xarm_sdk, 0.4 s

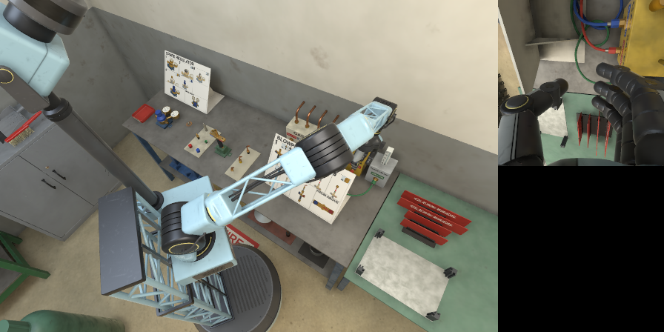R 811 136 242, -20 -10 -97, 85 48 -23, 40, tips 0 -32 175, 30 31 178, 0 31 178, -30 31 178. Base. Camera 278 -404 1344, 6 55 -84, 94 -32 -15
arm.set_servo_cartesian([810.7, 135.5, 241.7, -166.9, -0.5, 119.2])
arm.set_gripper_position(223)
arm.move_thumb(0.0, -32.3, 175.5)
arm.move_index(30.3, 30.8, 178.1)
arm.move_middle(0.0, 30.9, 178.0)
arm.move_ring(-30.3, 30.7, 178.0)
base.move(0.0, 0.0, 0.0)

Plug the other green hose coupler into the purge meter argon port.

arm.set_servo_cartesian([787.3, 122.8, 156.3, -163.5, -1.0, 114.8])
arm.set_gripper_position(67)
arm.move_thumb(0.0, -10.6, 169.3)
arm.move_index(30.3, 18.2, 175.0)
arm.move_middle(0.0, 18.3, 175.0)
arm.move_ring(-30.3, 18.1, 175.0)
